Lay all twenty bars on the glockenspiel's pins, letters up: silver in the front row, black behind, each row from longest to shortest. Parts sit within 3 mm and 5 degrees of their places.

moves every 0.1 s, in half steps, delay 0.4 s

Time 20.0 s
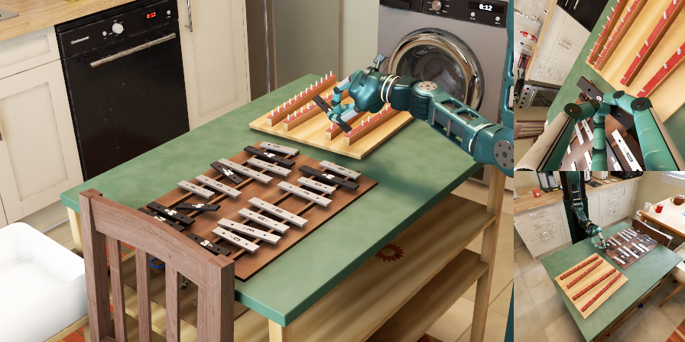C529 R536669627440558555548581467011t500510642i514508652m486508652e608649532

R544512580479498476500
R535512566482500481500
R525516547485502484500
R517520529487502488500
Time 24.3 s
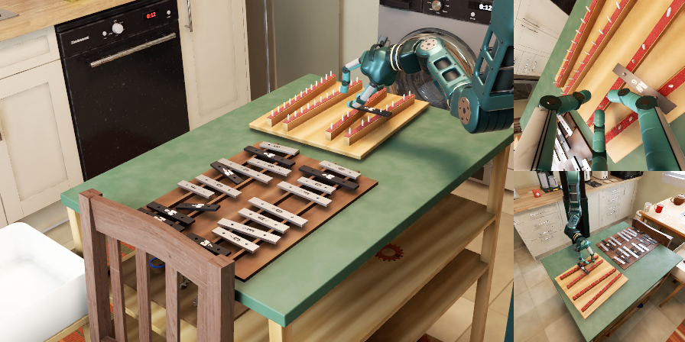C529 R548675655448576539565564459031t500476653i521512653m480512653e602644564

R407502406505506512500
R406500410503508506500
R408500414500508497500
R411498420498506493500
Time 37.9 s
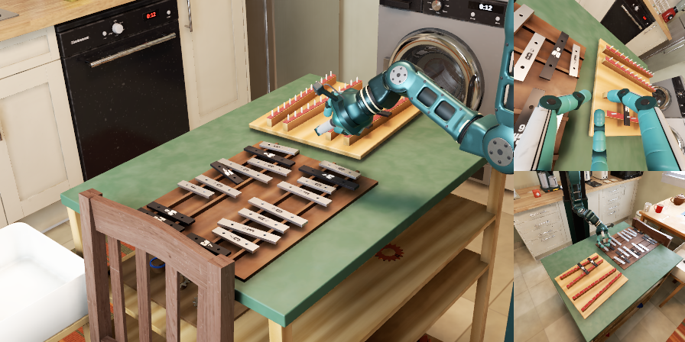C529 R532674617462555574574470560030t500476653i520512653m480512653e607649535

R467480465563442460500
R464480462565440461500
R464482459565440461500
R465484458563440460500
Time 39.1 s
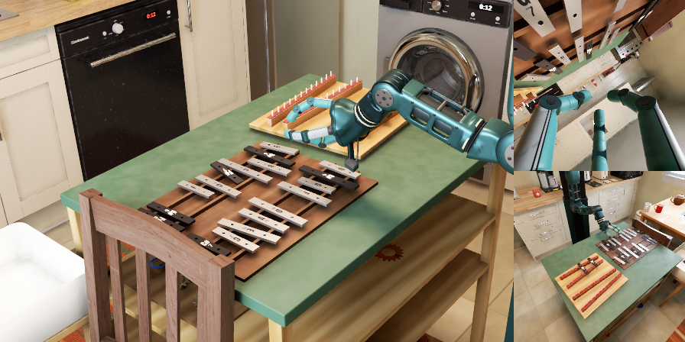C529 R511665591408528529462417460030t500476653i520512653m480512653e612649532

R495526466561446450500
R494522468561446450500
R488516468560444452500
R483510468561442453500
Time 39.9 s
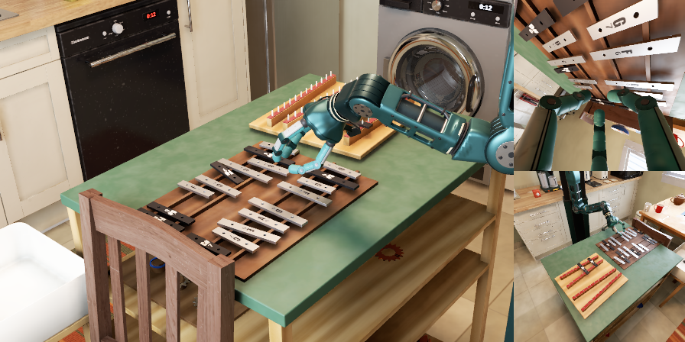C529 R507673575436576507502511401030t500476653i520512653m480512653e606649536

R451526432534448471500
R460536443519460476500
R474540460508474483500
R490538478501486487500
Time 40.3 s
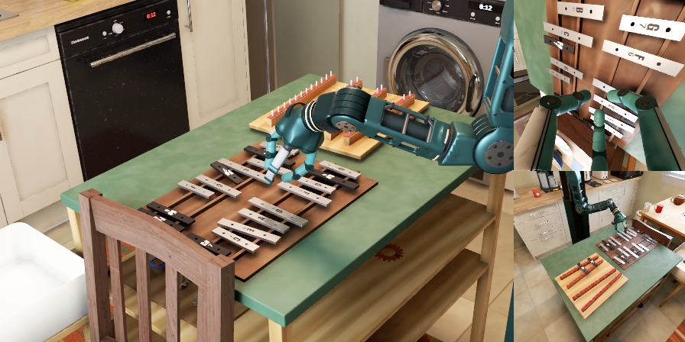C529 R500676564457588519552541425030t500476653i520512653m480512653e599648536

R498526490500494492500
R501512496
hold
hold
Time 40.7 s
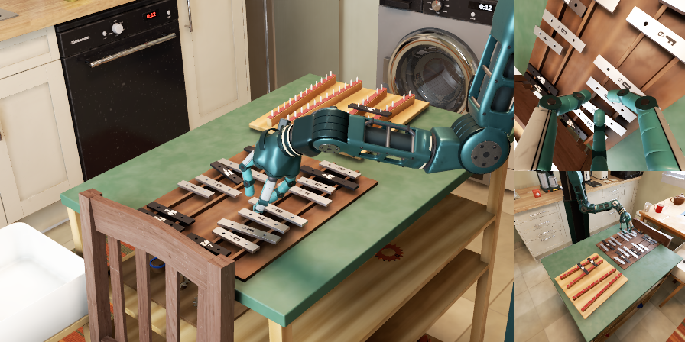C529 R493683554466591522574540447030t500476653i520512653m480512653e591647535

hold
R501512501499500501500
R503524503
R503524503
R500518500
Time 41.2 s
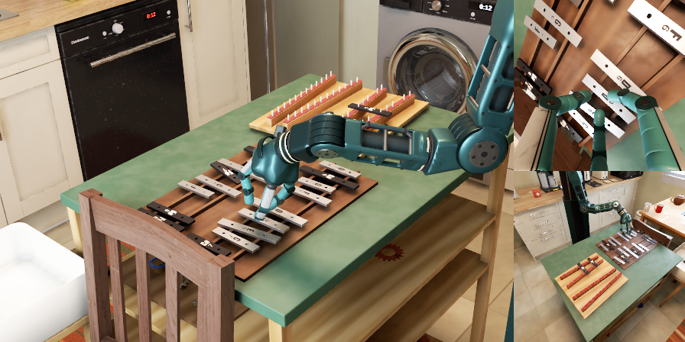C529 R493686552469593521577538449030t500476653i520512653m480512653e590647534

R500510500
hold
hold
R500500500t500506500i495497500m505497500
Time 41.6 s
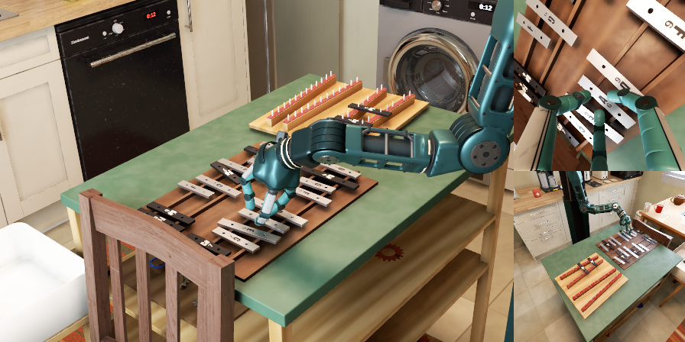C529 R493689553468593520577538449030t500476653i520512653m480512653e591647535

hold
Rt500506500i495497500m506497500
Rt500506499i495497499m503498499
Rt500506500i499500499m501499499
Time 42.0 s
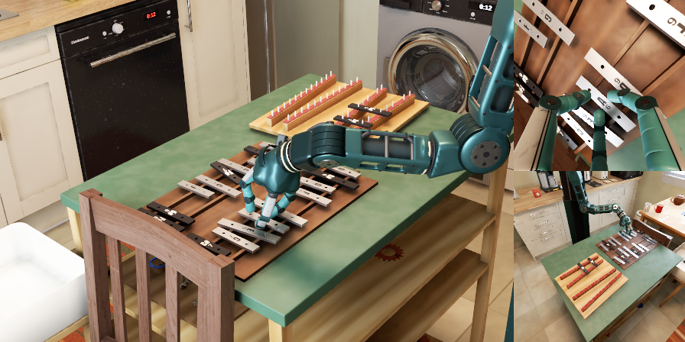C529 R493691553468593520577538449030t500476653i520512653m480512653e591647535

Rt500505500
Rt500505500
Rt500505500
Rt500505500
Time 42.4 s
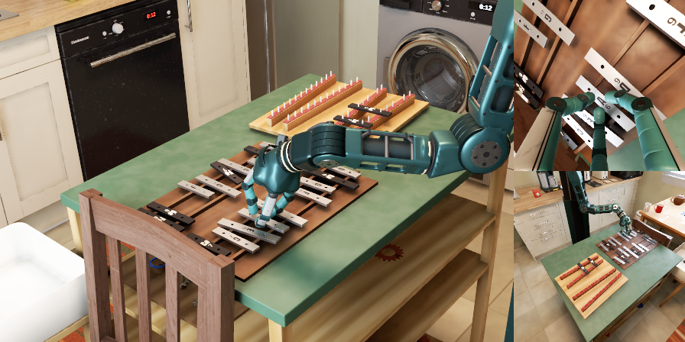C529 R493691553468593520577538449019t500485652i516509653m484509653e591647535

Rt500505500
Rt500502498i496498498m505497498
Rt500504497i492496496m508495496
hold
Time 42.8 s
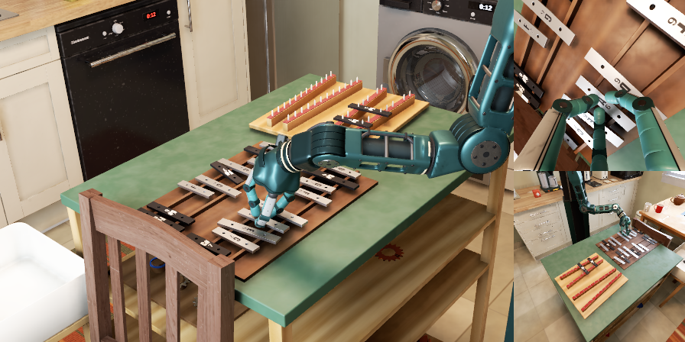C529 R493691553468593520577538449015t500491653i517510653m484509653e591647535

Rt500503499i493496498m507496497
Rt500503499i492495497m508495497
Rt500503499i491495496m509495496
Rt500503498i490494495m510494495
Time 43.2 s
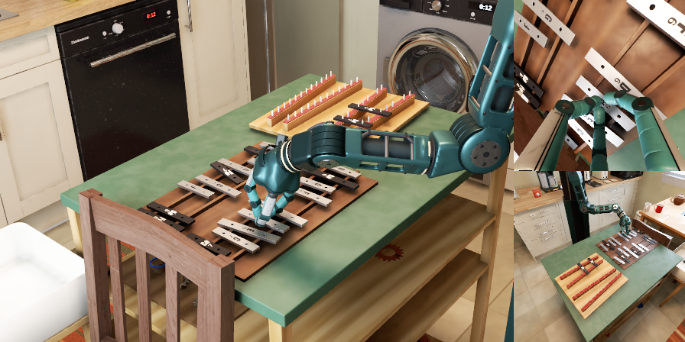C529 R493691553468593520577538449008t500495650i515508651m486508652e591647535

Ri489494494m511493494
Rt500503498i488493493m512493493
Ri487492493m513492493
Rt500503498i486492492m514492491
Rt500503498i485491491m516491491
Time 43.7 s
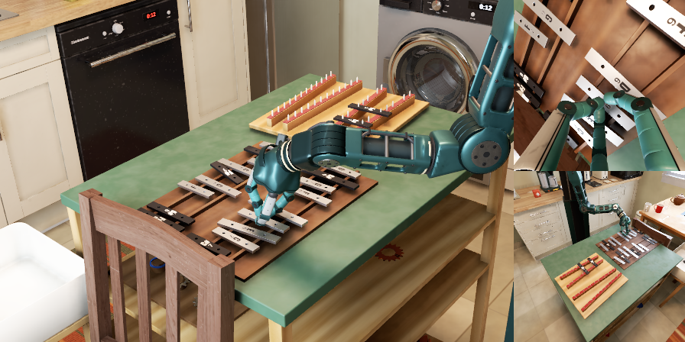C529 R493691553468593520577538449005t500500648i514508652m486508652e591647535

Rt500503498i484490491m517490490
Rt500503498i482490490m518490489
Rt500503498i481489489m519489488
Rt500503498i480489488
Rt500503498i480488487m521488487
Rt500503498i479488486m521488486
Ri478487485m522487485
Rt500502499i477487485m523487484
Rt500502499i476486484m524486483
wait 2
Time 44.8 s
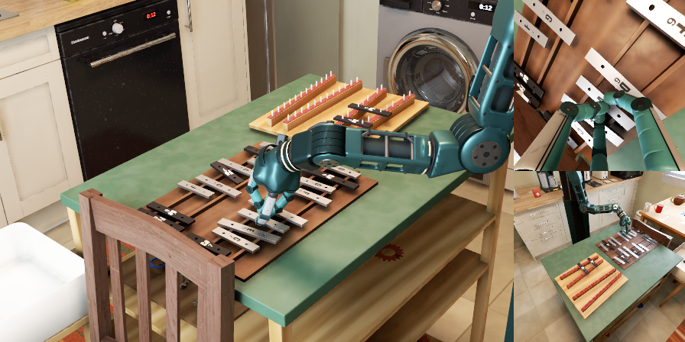C529 R493691553468593520577538449009t500507644i514508652m487508652e591647535

hold
R506486503
R515472508500504500500
R538470521500516500500
R565478532499532499500
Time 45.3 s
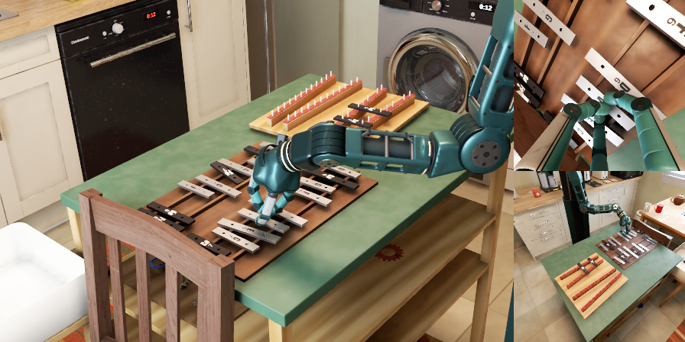C529 R493691553468593521577538449011t500510643i514508652m487508652e591647535

R590488541499548499500
R601494546501562499500
R604498548503572497500
R600500550501576496500
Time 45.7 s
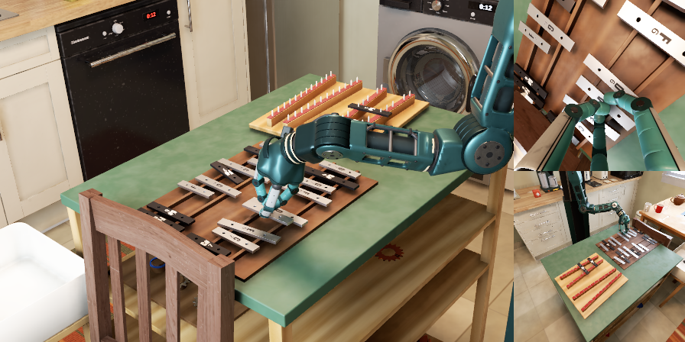C529 R497687555469593522574538445011t500510642i514508652m487508652e593648535

R596502549501576496500
R594500548501578496500
R599500549501578496500
R600500550501576496500
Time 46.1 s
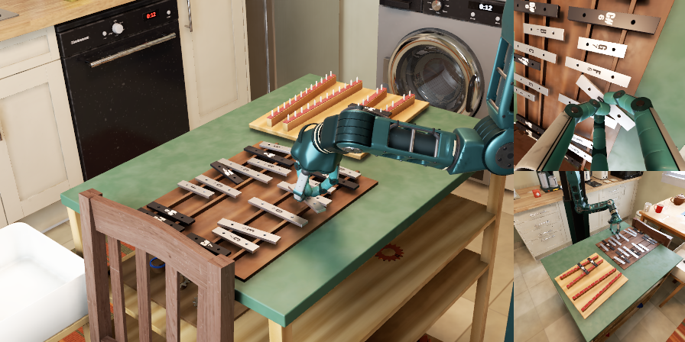C529 R515685563480593531550537422011t500510642i514508652m487508652e601649535

R600500550501570496500
R594502548501562496500
R581510541500550497500
R567520533501536499500
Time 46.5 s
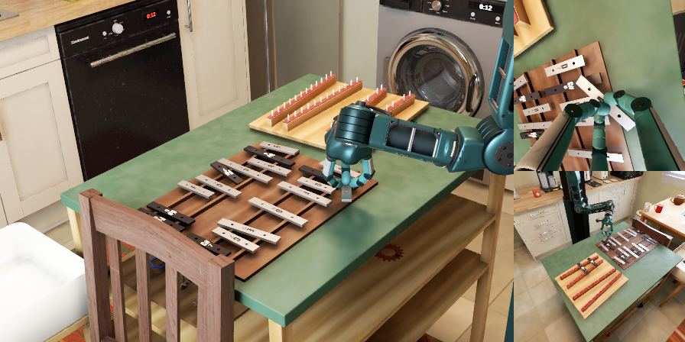C529 R540685575504593536494536407011t500510642i514508652m487508652e602649535

R542528519503520497500
R519528509501510499500
R504518504
hold
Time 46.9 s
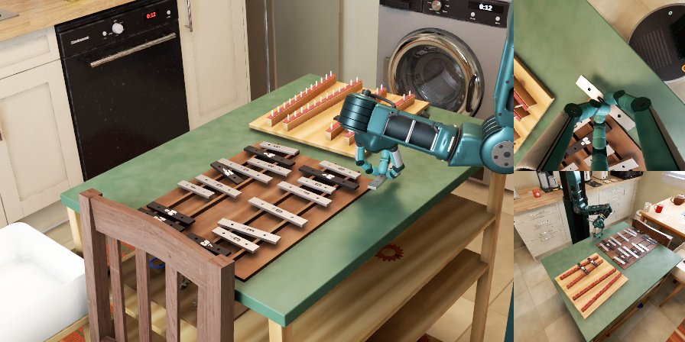C529 R560686585520593530455536419011t500510642i514508652m487508652e604649536

hold
hold
R501508499501500499500
R501516499
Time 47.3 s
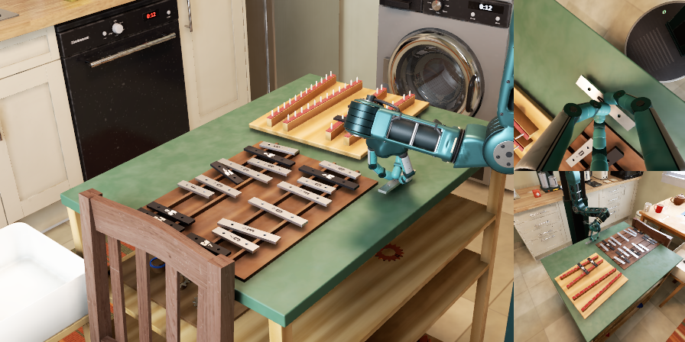C529 R566691588524593529447537424011t500510642i514508652m487508652e605649536

R500516500
R500512500
R500508500
R500506500
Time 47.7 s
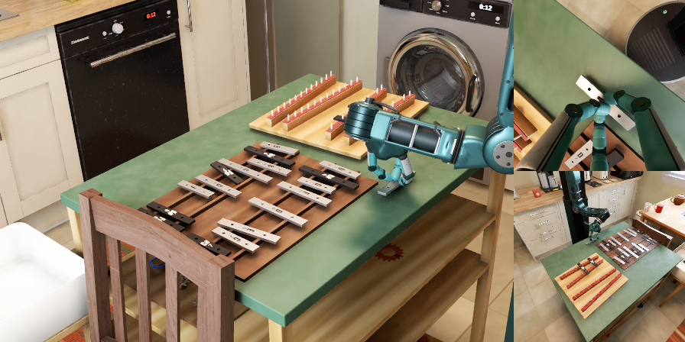C529 R566693588525592529447538424011t500510642i514508652m487508652e605649536

hold
hold
hold
Rt500493504i482490489m517490489
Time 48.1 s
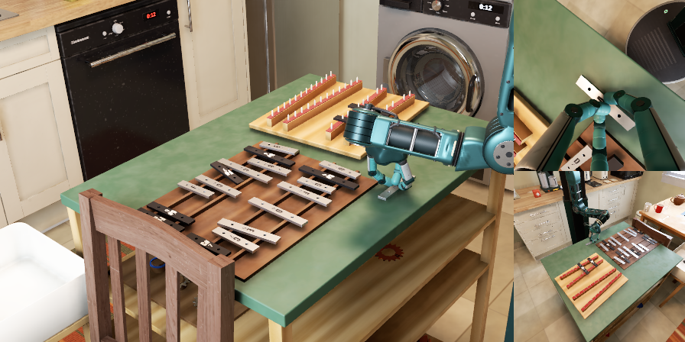C529 R566695588525592529447538424011t500510642i514508652m487508652e605649536

Rt500477509i495497496m504498496
Rt500468511i505503500m494503500
Rt500476506i506504500m493504500
Rt500487502i507504502m492505502
Rt500496499i504502501m496502501
Rt500497500
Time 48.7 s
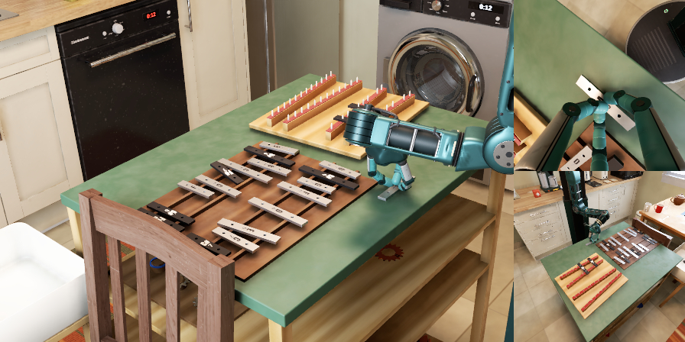C529 R566695588525592529447538424007t500503646i514508652m486508652e605649536

R500498500t500499500
R497486503501498499500
R495470506504494501500
R482454514509484502500
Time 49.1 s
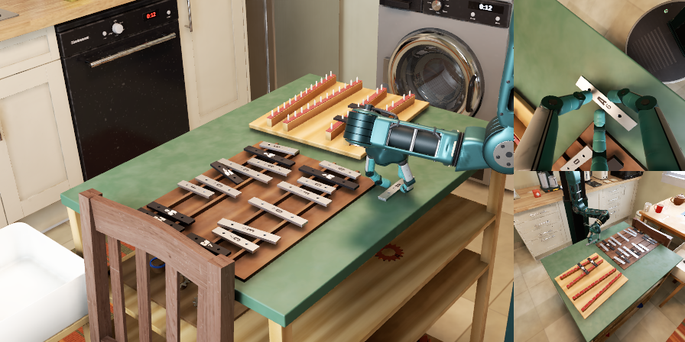C529 R566695588525592529447538424029t500478653i520512653m480512652e605649536

R467446522513474504500
R445450537523456504500i499500500
R429462552533438505500
R427478560540430504500
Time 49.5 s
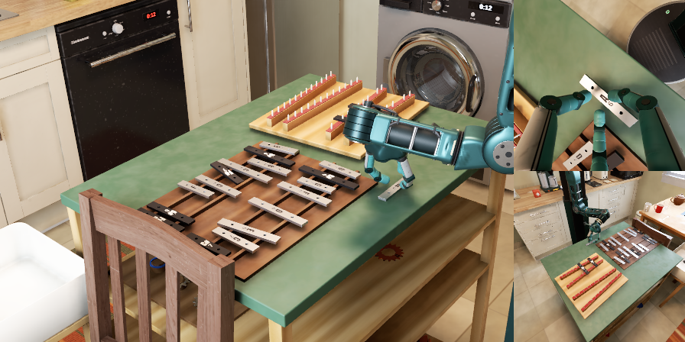C529 R566692588524592531448539424030t500477653i521512652m480512652e605649536

R428490562543430503500
R435500554541432502500
R439504547538432502500
R440504537531434501500
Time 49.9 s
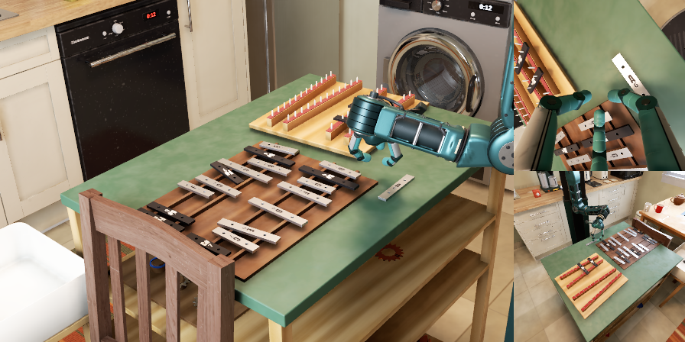C529 R554682597508586550472551418030t500477653i520512652m480512652e608649535

R439506531521438500500
R439506529513444498500
R442504528507450495500
R446506530500454492500
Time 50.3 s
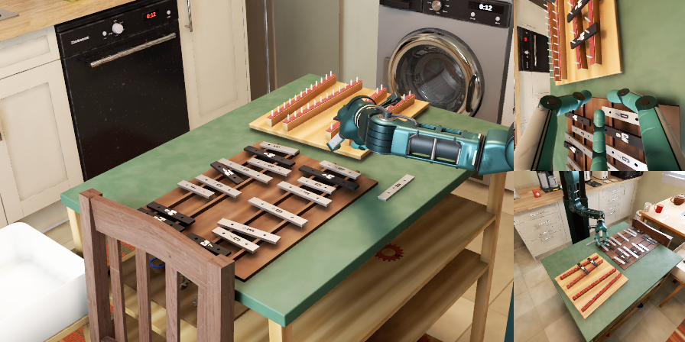C529 R539680610476567570510573433030t500477653i520512652m480512652e615648532

R452510532491460486500
R454504534488464486500
R452502535488468484500
R451504537485470478500
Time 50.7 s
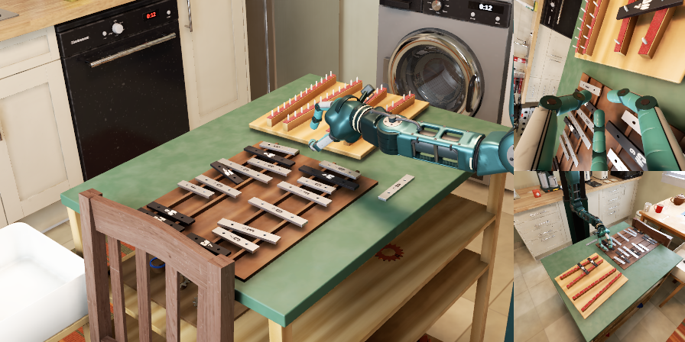C529 R525680616450560562536580452030t500477653i520512652m480512652e612649532

R448504539480474471500
R452506538480480466500
R459510530481486467500
R471514520484490470500
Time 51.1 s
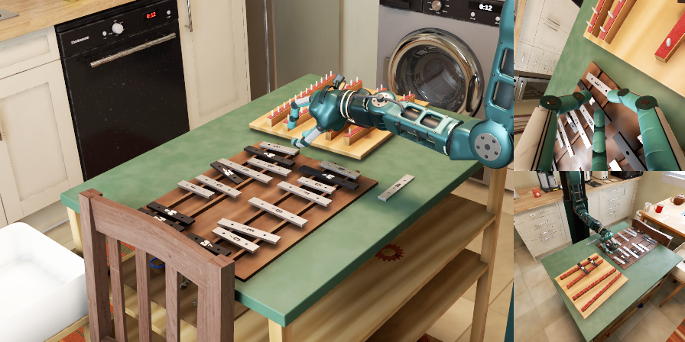C529 R514681623442570542557571459030t500477653i520512652m480512652e601648542

R485514508487494475500
R496510502492498485500
R500504500
hold
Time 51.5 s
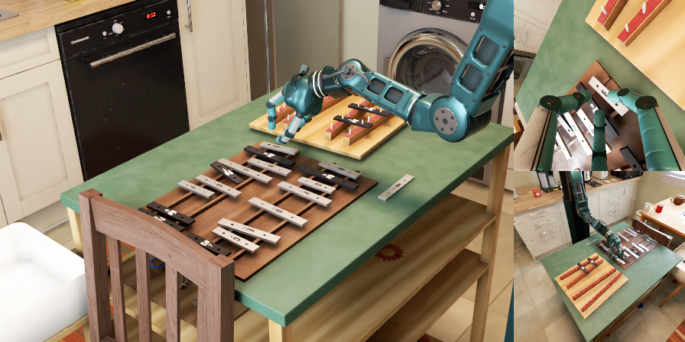C529 R504684630455587523577550461030t500477653i520512652m480512652e586643560

hold
R499512501
R499524499
R499524499500502500500
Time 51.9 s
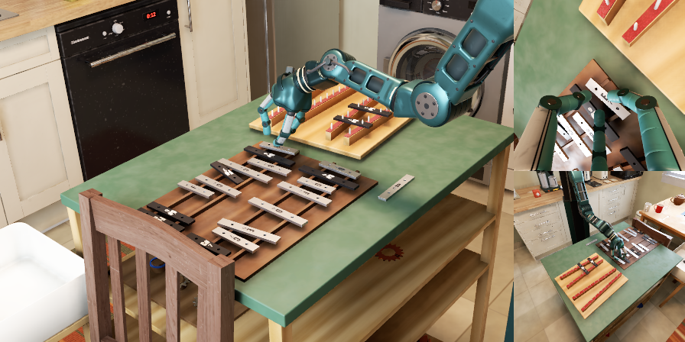C529 R502686631466593516584537460030t500477653i520512652m480512652e581639565

R500518500
R500510500
hold
hold
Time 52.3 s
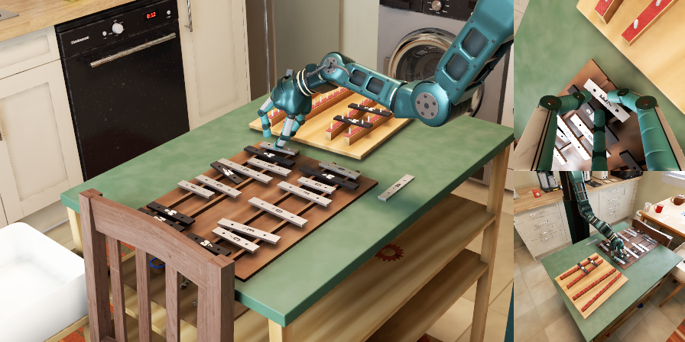C529 R502689631466593516584537460030t500477653i520512652m480512652e580639565

R500500500
Rt500503500i498499500m502499500
Rt500505500i496498500m504498500
Rt500505500i496498500
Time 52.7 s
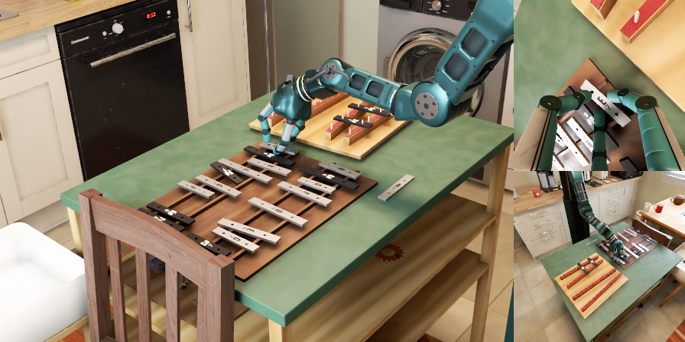C529 R502691631466593516583538460030t500477653i520512652m480512652e580639565

Rt500505500i496497500m504498500
Rt500505500i495497500m504498500
Rt500505500i499500500m501500500
Rt500505500
Rt500505500
Rt500505500
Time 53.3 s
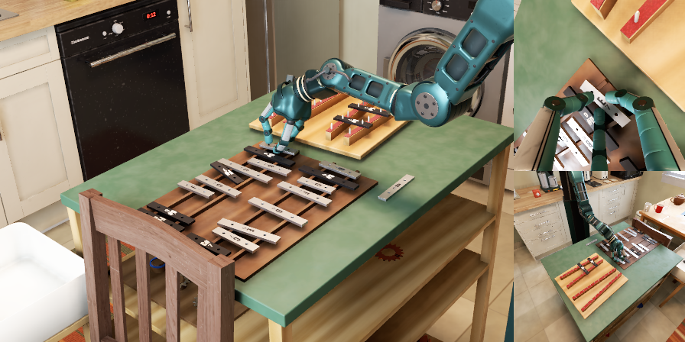C529 R502691631466593516583538460021t500482653i517510653m483510653e580639565

Rt500505500
Rt500505500
Rt500504498i493496497m507496497
Rt500509494i484491492m516491492
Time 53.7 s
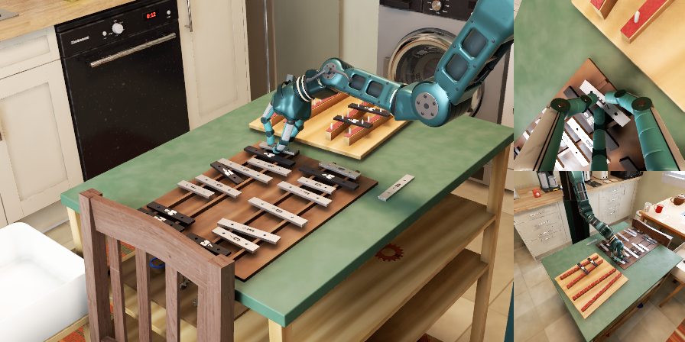C529 R502691631466593516583538460017t500489653i516510653m483510653e580639565

Rt500512491i479488487m521488488
Rt500509494i483490490m517490490
Ri482489489m518490489
Ri481489489m519489489
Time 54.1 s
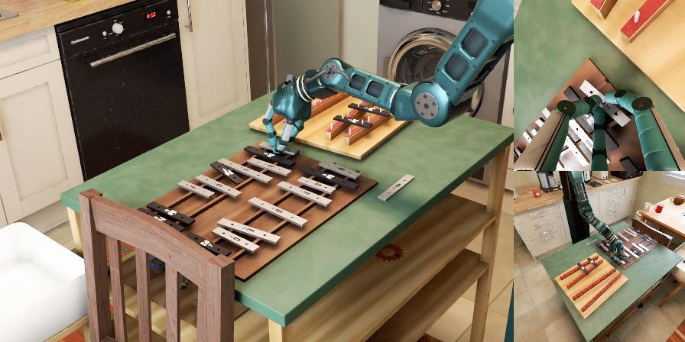C529 R502691631466593516583538460012t500495652i516509653m484509653e580639565

Rt500502499i480488488m520489488
Rt500503499i479488487m521488487
Rt500503498i478487485m522487486
Rt500503498i477487484m523487485
Ri476486484m524486484
Rt500502499i475486483m525486483
